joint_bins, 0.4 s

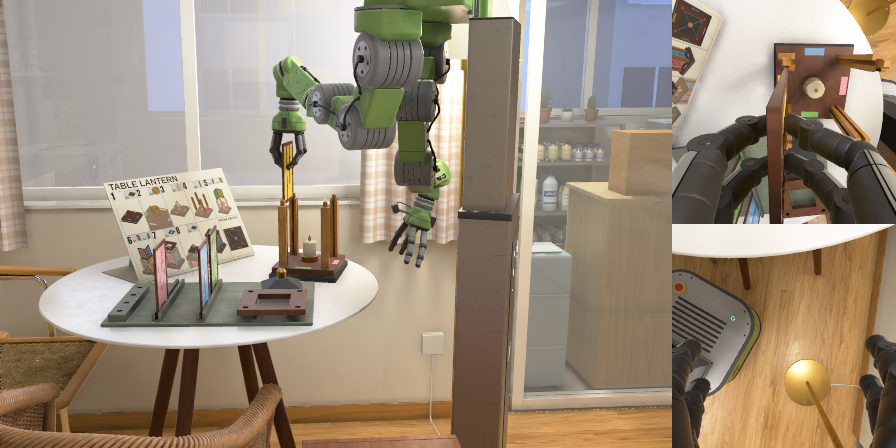R joints 89 -56 61 81 158 118 110, 158 -364 767, 30 18 -94, 52 -86 0, 126, tips 18 -74 147, 18 74 147, -18 74 147, -18 -74 147. L joints -48 33 59 18 53 -141 108, 463 -215 1043, 3 1 -100, -99 -11 -3, 0, tips 18 5 145, 18 -9 146, -18 -8 146, -18 6 145. Torso joints 735. Base. Camera -265 1619 1295, 30 -93 -21, -95 -30 0

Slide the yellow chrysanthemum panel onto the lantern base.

128 128 128 128 128 128 128 255 128 128 128 128 128 128 128 128 128 128 128 128 128 125 127 130 126 131 126 0 128 128 128 128 128 128 128 128 128 128 128 128 128 128 128 128
